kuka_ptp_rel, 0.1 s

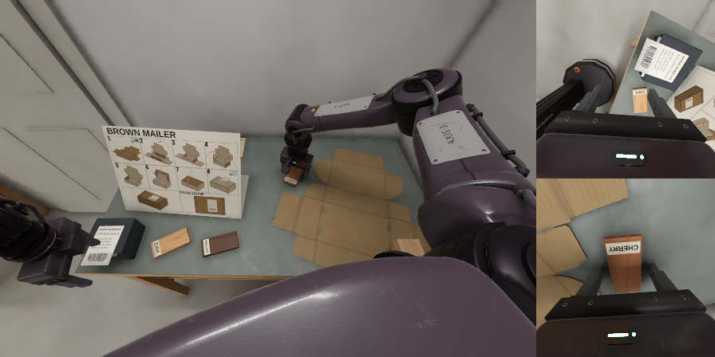R joints 90 37 -125 76 -55 0 -3, 555 -298 17, 10 -10 -99, 71 70 0, 82. L joints 128 72 -136 123 -76 4 -137, 377 324 175, 0 0 -100, 100 -8 0, 82. Torso joints 751. Base. Head -20 54. Camera 124 -24 672, 54 -20 -81, -34 -94 0

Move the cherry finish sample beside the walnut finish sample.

R: GRIP(42.0)
